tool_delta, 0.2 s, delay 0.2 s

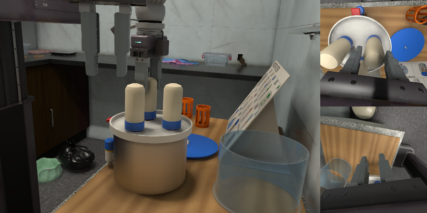R -65 47 351, 0 100 -1, -100 0 -4, 26. L -24 138 693, 0 100 0, 50 0 87, 51. Base. Camera 375, 1 27 96, 100 -4 0

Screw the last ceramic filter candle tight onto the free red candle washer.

R500500500 L501500501500500402500 B500500500
